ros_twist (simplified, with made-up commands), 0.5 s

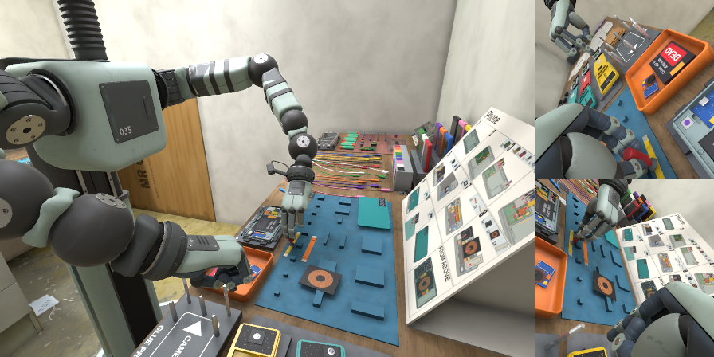R 461 -245 94, 15 15 -98, 69 69 21, 0, tips 18 37 68, 15 39 104, 5 36 63, -9 34 56. L 497 -10 38, 1 -11 -99, -3 99 -11, 5, tips 12 -30 105, 20 -48 105, 6 -47 105, -9 -36 47. Base. Camera 614 -508 381, -29 88 -38, 95 29 -6

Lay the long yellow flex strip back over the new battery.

right_twist: {linear: {x: 0.000, y: 0.000, z: 0.000}, angular: {x: 0.00, y: 0.00, z: 0.00}}
right_gripper: {position: 0.000}
right_thumb: {thumb_x: 0.000, thumb_y: 0.000, thumb_z: 0.000}
right_index: {index_x: 0.000, index_y: 0.000, index_z: 0.000}
right_middle: {middle_x: 0.000, middle_y: 0.000, middle_z: 0.000}
right_ring: {ring_x: 0.000, ring_y: 0.000, ring_z: 0.000}
left_twist: {linear: {x: -0.001, y: 0.000, z: -0.015}, angular: {x: 0.00, y: 0.00, z: 0.00}}
left_gripper: {position: 0.000}
left_thumb: {thumb_x: 0.000, thumb_y: 0.000, thumb_z: 0.000}
left_index: {index_x: 0.000, index_y: 0.000, index_z: 0.000}
left_middle: {middle_x: 0.000, middle_y: 0.000, middle_z: 0.000}
left_ring: {ring_x: 0.000, ring_y: 0.000, ring_z: 0.000}
cmd_vel: {linear: {x: 0.000, y: 0.000}, angular: {z: 0.000}}
